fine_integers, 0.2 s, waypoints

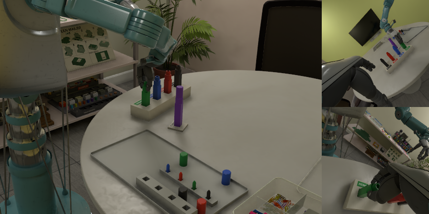R 397 -240 123, 0 -1 -100, 12 99 -1, 20, tips 15 29 124, 21 64 125, 4 64 125. L 592 103 234, 4 -26 -97, -17 95 -26, 96, tips 15 12 123, 21 -106 124, 4 -106 125. Base. Camera -444 -1375 747, 56 69 -45, 78 -62 2
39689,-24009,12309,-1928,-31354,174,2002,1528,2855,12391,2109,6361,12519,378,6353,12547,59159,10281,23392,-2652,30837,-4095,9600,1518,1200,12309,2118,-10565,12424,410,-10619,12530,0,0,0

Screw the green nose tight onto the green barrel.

39641,-23940,12314,-6919,-30623,174,533,1672,4159,12044,2045,5576,12308,419,5770,12330,59170,10281,23385,-2652,30835,-4088,9600,1518,1200,12309,2118,-10565,12424,410,-10618,12530,16,5,0
